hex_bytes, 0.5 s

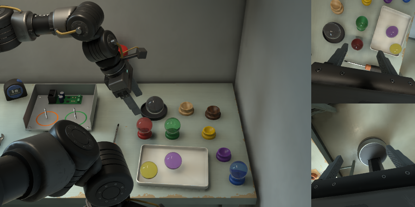R -79 700 425, 0 100 0, -1 0 -100, 110. L -60 802 967, 43 90 0, -1 0 -100, 74. Camera 954, 0 64 77, 100 1 0

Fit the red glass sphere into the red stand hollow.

8008018008008008000007ED84A75480080080054A
